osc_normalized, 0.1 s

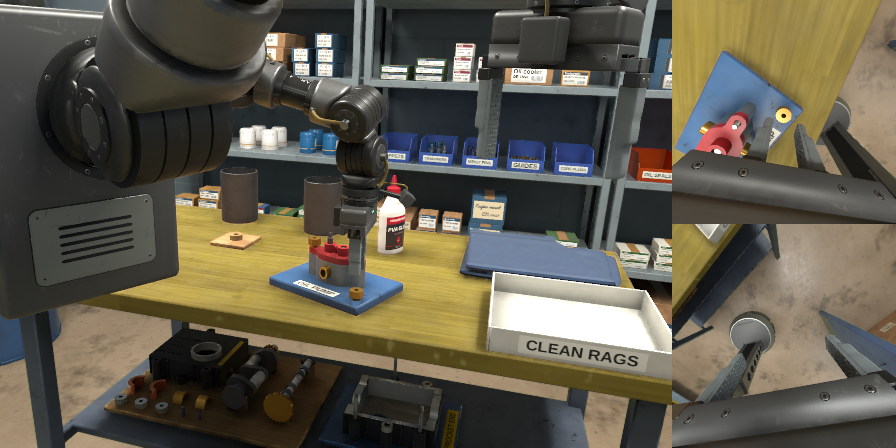R 329 -481 1348, 0 0 -100, 0 -100 0, 110. L 571 -39 1057, -1 0 -100, -86 -51 1, 30. Camera -160 -701 1422, 68 67 -28, 71 -71 3

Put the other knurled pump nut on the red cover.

[0.000, 0.000, 0.000, 0.000, 0.000, 0.000, -1.00, 0.000, -0.001, -0.019, 0.000, 0.000, 0.000, 0.45]
